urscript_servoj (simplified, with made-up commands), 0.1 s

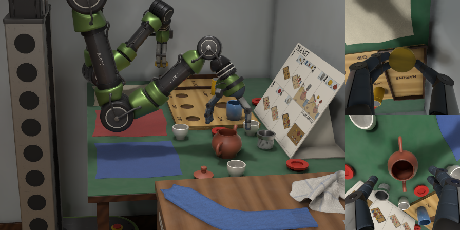R joints 1 6 126 -20 -96 -157, 499 -263 112, 0 0 -100, -85 53 0, 109, tips 0 -64 146, 12 62 147, -12 62 147. L joints 26 -4 138 -32 -105 -143, 350 414 112, 0 -1 -100, 18 98 -1, 47, tips 0 32 145, 12 -33 146, -12 -31 146. Torso joints 521. Base. Camera 159 -1870 763, 10 93 -36, 100 -10 2
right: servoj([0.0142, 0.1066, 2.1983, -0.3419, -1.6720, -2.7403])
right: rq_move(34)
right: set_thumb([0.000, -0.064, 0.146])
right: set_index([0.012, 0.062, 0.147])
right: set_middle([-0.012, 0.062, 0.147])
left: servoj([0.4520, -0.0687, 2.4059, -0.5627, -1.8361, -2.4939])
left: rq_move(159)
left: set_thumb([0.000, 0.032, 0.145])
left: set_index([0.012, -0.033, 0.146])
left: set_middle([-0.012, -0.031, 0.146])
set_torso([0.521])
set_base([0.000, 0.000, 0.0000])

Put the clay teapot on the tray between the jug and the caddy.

right: servoj([0.0121, 0.0926, 2.1858, -0.3422, -1.6475, -2.7299])
right: set_index([0.012, 0.063, 0.147])
left: rq_move(189)
left: set_thumb([0.000, 0.019, 0.142])
left: set_index([0.012, -0.020, 0.144])
left: set_middle([-0.012, -0.021, 0.145])
